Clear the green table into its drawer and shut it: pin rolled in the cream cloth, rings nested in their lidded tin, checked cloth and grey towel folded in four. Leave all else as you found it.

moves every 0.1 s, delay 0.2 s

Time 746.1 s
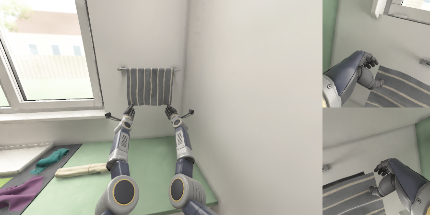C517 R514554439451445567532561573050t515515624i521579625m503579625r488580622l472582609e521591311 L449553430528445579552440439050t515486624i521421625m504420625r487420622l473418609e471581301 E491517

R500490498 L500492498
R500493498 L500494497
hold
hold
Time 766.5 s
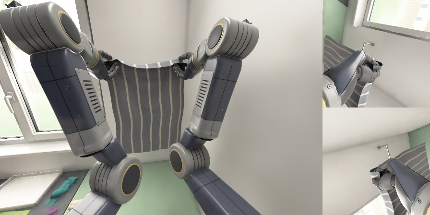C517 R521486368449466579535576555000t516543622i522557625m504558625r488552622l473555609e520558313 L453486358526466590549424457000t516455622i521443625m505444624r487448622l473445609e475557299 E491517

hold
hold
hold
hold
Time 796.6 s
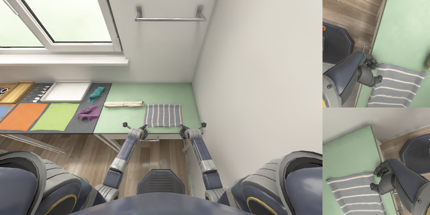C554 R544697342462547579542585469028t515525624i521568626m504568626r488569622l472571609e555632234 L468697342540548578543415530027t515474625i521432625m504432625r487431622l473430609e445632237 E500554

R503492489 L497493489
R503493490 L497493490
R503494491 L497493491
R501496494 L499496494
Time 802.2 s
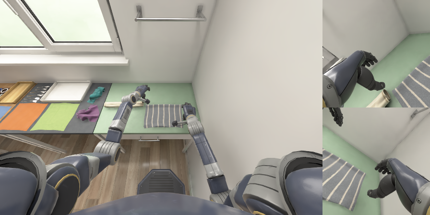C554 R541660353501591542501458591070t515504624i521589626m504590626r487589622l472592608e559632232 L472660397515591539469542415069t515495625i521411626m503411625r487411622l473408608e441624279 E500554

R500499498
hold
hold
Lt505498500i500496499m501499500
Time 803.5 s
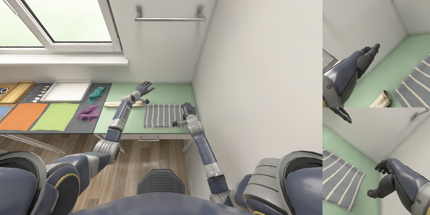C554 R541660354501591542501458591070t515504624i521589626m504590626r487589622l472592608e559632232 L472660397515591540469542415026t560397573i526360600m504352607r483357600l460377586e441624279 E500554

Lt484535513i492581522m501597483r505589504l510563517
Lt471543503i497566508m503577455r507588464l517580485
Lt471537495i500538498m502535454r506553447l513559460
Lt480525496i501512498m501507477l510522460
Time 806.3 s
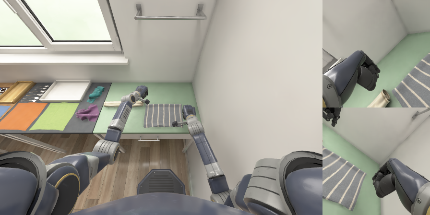C554 R541660354501591542500458591000t522545581i517548625m506544575r490540567l478539560e560632232 L472660397515591540469542415000t521456580i517452625m506457574r490459566l478462559e441624279 E500554

R500522499e500521501 L500522499e500520501
R500520498e499521501 L500520499e500520501
R500519498e498521501 L500519499e500520501
R500519499e499521501 L500519499e500520501
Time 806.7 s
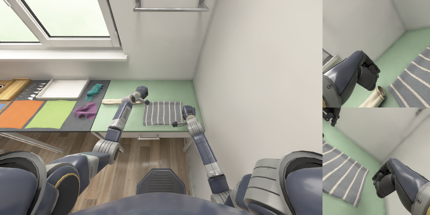C554 R541662354500591542501458591000t521544580i517548625m506544575r490540567l478539560e561633232 L472662397515591540469542415000t521456580i517452625m506457574r490459566l478462559e441625279 E500554

R500520499e499521501 L500520499e500520501
R500521499e499521501 L500520499e500520501
R500520499e499521501 L500519499e499520501
R500519499e499521501 L500519499e499520501
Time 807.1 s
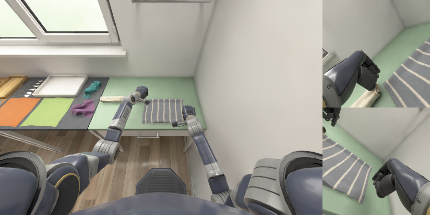C554 R541662354501591542501458591000t521544580i517548625m506544575r490540567l478539560e560633232 L472662397515591540469542415000t521456580i517452625m506457574r490459566l478462559e441625279 E500554

R499518499e499521501 L500519499e500520501
R499515499e498521501 L500515499e501520501
R500508499e498515501 L500508499e500515500
R500502499
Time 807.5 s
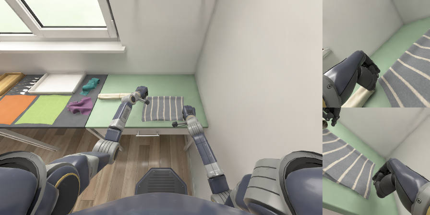C554 R541661354501591542501458591000t521544580i517548625m506544575r490540567l478539560e560633232 L472661397515591540469542415000t521456580i517452625m506457574r490459566l478462559e441625279 E500554

hold
hold
hold
hold
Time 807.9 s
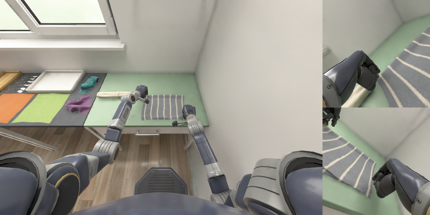C554 R541660354501591542500458591000t521544580i517548625m506544575r490540567l478539560e560632232 L472660397515591540469543415000t521456580i517452625m506457574r490459566l478462559e440624279 E500554

R500504499 L502504498
R500508498 L504508497
R500510498 L505510496
R500510498 L504510496
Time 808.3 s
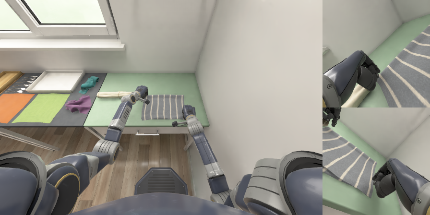C554 R541662353500591542501458591000t521544580i517548625m506544575r490540567l478539560e561632232 L473662397515591539469542415000t521456580i517452625m506457574r490459566l478462559e441624279 E500554

R500510498 L504510496
R500510498 L504510497
R500510499 L504510497
R499509499 L504509497
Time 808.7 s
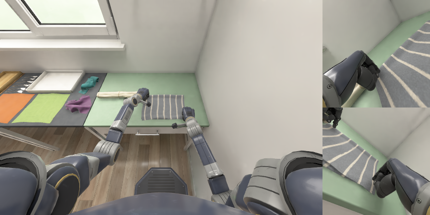C554 R541666353501591542501458591000t521544580i517548625m506544575r490540567l478539560e561631232 L475666396515591540469542415000t521456580i517452625m506457574r490459566l478462559e441624278 E500554

R499505499 L503505498
hold
hold
hold
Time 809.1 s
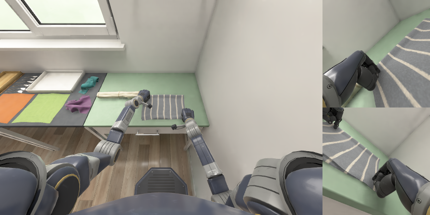C554 R541669353501591542501458591000t521544580i517548625m506544575r490540567l478539560e561631232 L476669395515591540469542415000t521456580i517452625m506457574r490459566l478462559e442624278 E500554

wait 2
R500500499 L500500499
R500501499 L500501499
L500501499
R500501499 L500501499
R500501499 L500501499
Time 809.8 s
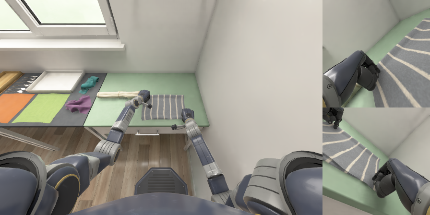C554 R541669353501591542501458591000t521544580i517548625m506544575r490540567l478539560e561631232 L476670395515591540469542415000t521456580i517452625m506457574r490459566l478462559e442624278 E500554

R500502499 L500501499
L500501499
R500501499 L500502499
R500502499 L500502499
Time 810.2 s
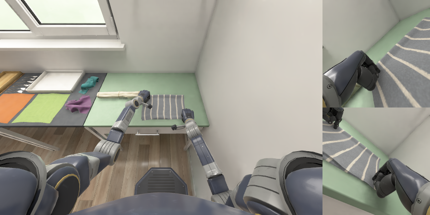C554 R541670353501591542501458591000t521544580i517548624m506544575r490540567l478539560e561631232 L476670395515591540469542415000t521456580i517452625m506457574r490459566l478462559e441624279 E500554

hold
hold
L500502499
hold
R501501501 L500501498
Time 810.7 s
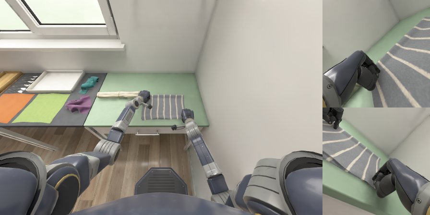C554 R541670353500591542501458591000t521544580i517548625m506544575r490540567l478539560e560631232 L476671396515590540469543415000t521456580i517452625m506457574r490459566l478462559e441624279 E500554

R503501503 L500501497
R506501505 L500502496i500501500
R507501506i500501500 L500502495
R508501508 L500502493
R509501510 L500502492
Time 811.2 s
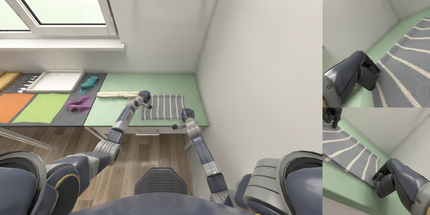C554 R542671355500591542501458591000t521544580i517547624m506544575r490540567l478539560e559632234 L476671395515590540469543415000t521456580i517450625m506457574r490459566l478462559e441625278 E500554

R510501511i500500501 L501502493i500502499
R510501511 L501502493
R509501510i500501500 L501503492
R508501510i499503501 L501503492i500501500
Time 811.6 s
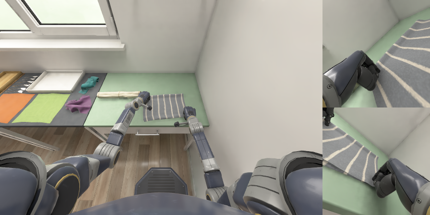C554 R545671359500591542500458591000t521544580i518547624m506544575r490540567l478539560e556632236 L476671393515590540469543415000t521456580i517452625m506457574r490459566l478462559e442625276 E500554

R507501511i499503501 L500503492
R505502511i499503501 L498503491i500499500
R503501511i499503501 L497503491
R503501511 L497503492
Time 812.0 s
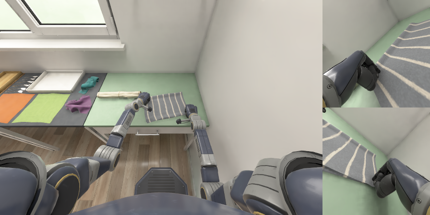C554 R549671364500591542500458591000t521544580i517547624m506544575r490540567l478539560e550633242 L475671390515590540469543415000t521456580i517452625m506457574r490459566l478462559e442627273 E500554

R503502511i499503501 L498503492i501504499
R503501511 L498503491i501505498
R502501510 L498503491i501505498
R502501510 L498503491
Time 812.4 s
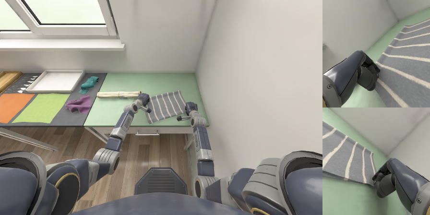C554 R550671369500591542501458591000t521544580i517548625m506544575r490540567l478539560e547633246 L474671388515590540469543415000t521456580i517449625m506457574r490459566l478462559e442628270 E500554

R501501510 L499504490i500503499
R501501511 L499503490
R501502511i500501500 L499503490i500504498
R500501510 L499504490i501506498
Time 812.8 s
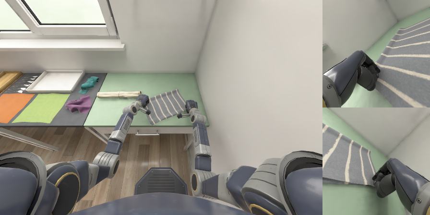C554 R550671374500591542501458591000t521544580i517549625m506544575r490540567l478539560e543632252 L474671384515590540469543415000t521456580i517451625m506457574r490459566l478462559e442629266 E500554

R499501510 L499504490i501507498
R498502511 L498503490i501508497
R498501511 L497504490i501507497
R497501510 L497504490
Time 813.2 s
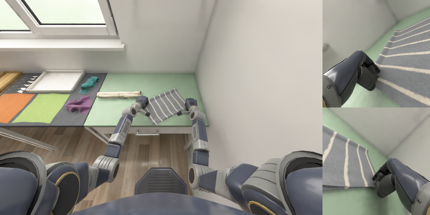C554 R550671378500591542501458591000t521544580i517548624m506544575r490540567l478539560e541631257 L473671381515590540469543415000t521456580i517452624m506457574r490459566l478462559e442630263 E500554

R497501510i500501500 L498504490i501504498
R497501510i500499499 L499504491i501506497
R496501509i500498499 L499504492i501507497
R497501506i500497499 L499503493i501507497
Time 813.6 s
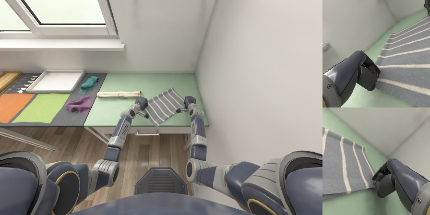C554 R549671383500591542501458591000t521544580i517547624m506544575r490540567l478539560e539629262 L472671378515590540469543415000t521456580i518455623m506457574r490459566l478462559e442631259 E500554

Ri500497499
Ri500497499 Li501506497
Ri501496499 Li501504498
Ri501496498
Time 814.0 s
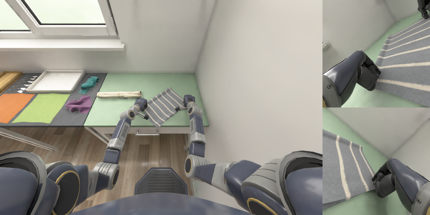C554 R549671385501591542501458591000t521544580i518544622m506544575r490540567l478539560e539629264 L471671376515590540469543415000t521456580i518459622m506457574r490459566l478462559e442631258 E500554

Ri501496498
R499502501 L500504496
R498502504i500497499 L500504494
R497501506 L500503492
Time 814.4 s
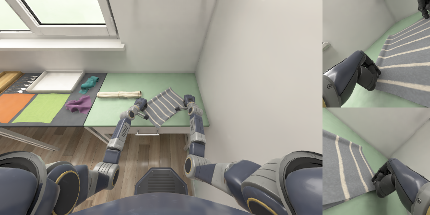C554 R549671386501591542501458591000t521544580i519541621m506544575r490540567l478539560e539629264 L471671376515590540469543415000t521456580i519460621m506457574r490459566l478462559e443631258 E500554

R495501508 L500503491i500503499
R495501509 L500503490
R495501508 L500503489
R495501508i500501500 L500503488i500503498
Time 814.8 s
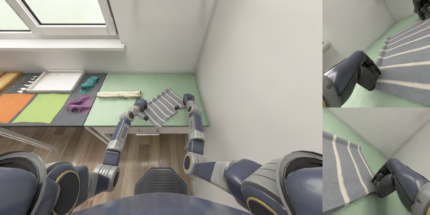C554 R547670389501591542500458591000t521544580i519538620m506544575r490540567l478539560e537627268 L471671374515590540469543415000t521456580i519459622m506457574r490459566l478462559e443632255 E500554

R494501508 L500503488i500502498
R494501508i499503501 L500503489
R494501507 L500503489i500502499
R494501507 L501503489
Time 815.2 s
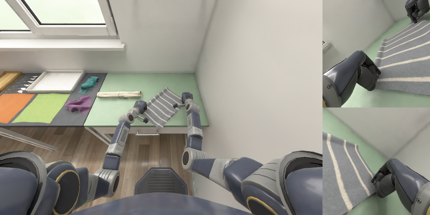C554 R545671392501591542500458591000t521544580i519537619m506544575r490540567l478539560e536626271 L471671370515590540469543415000t521456580i518458622m506457574r490459566l478462559e444632251 E500554

R494501507 L501503489i500504499
R494501507i499502501 L501503489i500505498
R493501507 L502503489
R492501507 L502503489i500502498
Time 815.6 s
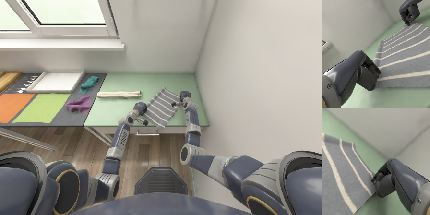C554 R542671396501591542500458591000t521544580i519539620m506544575r490540567l478539560e534623275 L471671366515590540469543415000t521456580i518457623m506457574r490459566l478462559e445633246 E500554

R492501507 L502503489
R492502506i500501501 L502503489i499501499
R493502505 L503503488
R492502504i500500501 L503503487i500503499
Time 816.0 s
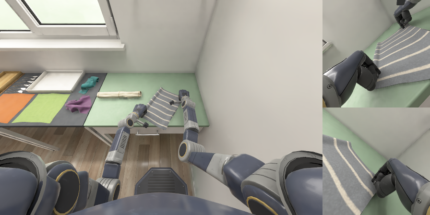C554 R539671399501591542500458591000t521544580i519540620m506544575r490540567l478539560e532621279 L472671362515590540469543415000t521456580i518457622m506457574r490459566l478462559e446633243 E500554

R491502504 L503503487i500505498
R491502503 L503503487i501506498
R491502503i500497498 L504503487i501506497
R491502502i500497498 L504503487
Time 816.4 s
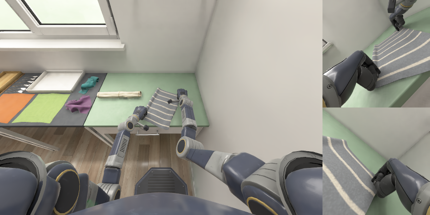C554 R537670401501591542501458591000t521544580i519541622m506544575r490540567l478539560e530619281 L472671358515590540469543415000t521456580i518457622m506457574r490459566l478462559e447633239 E500554

R490502502i500499499 L505504487i501506497
R490502502i499503501 L504503487i500503498
R490502502i499504502 L505503487
R489501502 L505503488i500503499
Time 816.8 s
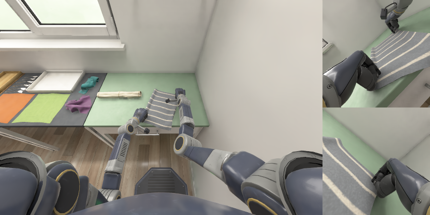C554 R533671403501591542501458591000t521544580i519539621m506544575r490540567l478539560e527616283 L474671353515590540469543415000t521456580i519460621m506457574r490459566l478462559e449632233 E500554

R490501501 L505503488
R490502501 L505503488
R490502501 L506503488
R489501501 L506503488
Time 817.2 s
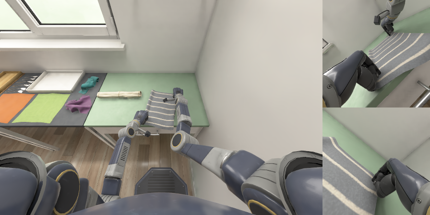C554 R529671404501591542501458591000t521544580i518543622m506544575r490540567l478539560e524614285 L475671348515590540469543415000t521456580i518459622m506457574r490459566l478462559e450631229 E500554

R489501501 L506503488
R490502500 L506503489i500503498
R491502500 L505503490
R492501500 L505503492i500501499
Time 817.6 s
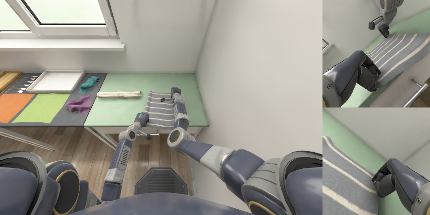C554 R524671405501591542501458591000t521544580i518543622m506544575r490540567l478539560e520610287 L477671344515590540469543415000t521456580i518459622m506457574r490459566l478462559e451630225 E500554

R494501500 L505503495
R496502501 L504503496
hold
L502503497
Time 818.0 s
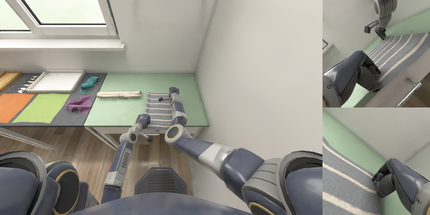C554 R522671406501591542501458591000t521544580i518543622m506544575r490540567l478539560e519608288 L479671342515590540469543415000t521456580i518459621m506457574r490459566l478462559e452630224 E500554

Li500502499
L502503498
R500502499 Li500503499
hold
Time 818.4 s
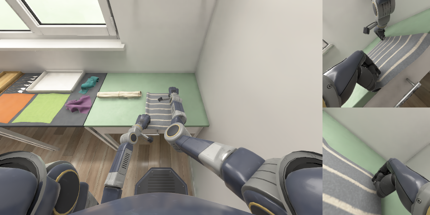C554 R521671406501591542500458591000t521544580i518542622m506544575r490540567l478539560e518607289 L479671342515590540469543415000t521456580i518458622m506457574r490459566l478462559e452630223 E500554

Li500503498
hold
R500501500 L501503500
R500502501 L501502502i500503499
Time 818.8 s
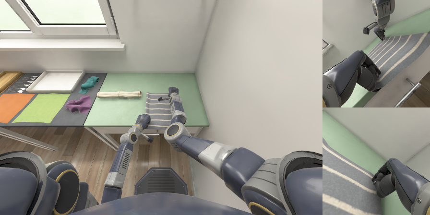C554 R521671406501591542501458591000t521544580i518542622m506544575r490540567l478539560e518606289 L479671342515590540469543415000t521456580i518459621m506457574r490459566l478462559e452630223 E500554

R501502502 L501502503
R501501503i499501500 L501503504i500502499
hold
R501502501
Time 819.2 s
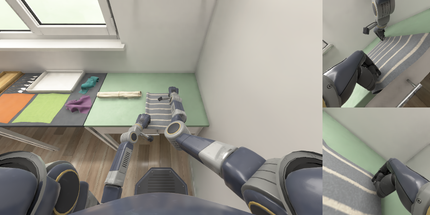C554 R521671407501591542501458591000t521544580i518541622m506544575r490540567l478539560e518605291 L479671343515590540469543415000t521456580i519463620m506457574r490459566l478462559e452630225 E500554

Li499497502
hold
R501501499i499502501
R501498499 L500500500
R501493499 L500497500i499497501
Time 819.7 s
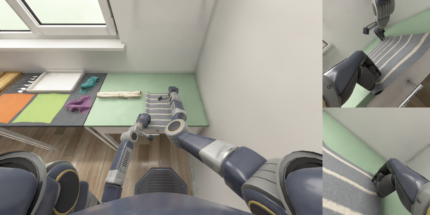C554 R521671408501591542500458591000t521544580i519541621m506544575r490540567l478539560e519604292 L480671344515590540469543415000t521456580i519463619m506457574r490459566l478462559e451630226 E500554

R501489499 L501494500i499497501
R501487498i499504502 L501491499i499495502
R504486492i499505502 L500490498i498493504
R506484485501499500500i499504502 L499490498i499493503
